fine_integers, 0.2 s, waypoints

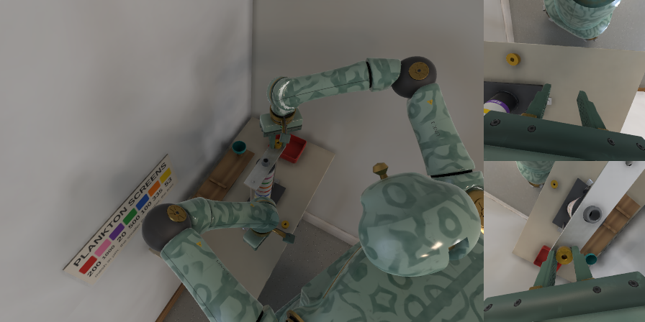R 524 -112 294, 1 0 -100, 35 94 0, 27. L 359 67 98, 1 -2 -100, -25 97 -2, 46. Base. Camera 116 291 1051, 46 -30 -83, -57 -82 -1
52363,-11225,29432,5610,30859,2,2665,35927,6716,9799,-3888,31093,-261,4643,0,0,0

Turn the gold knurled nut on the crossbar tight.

52351,-11315,29395,12395,28887,71,2208,35922,6693,9802,-3889,31092,-254,4643,-6,10,-1
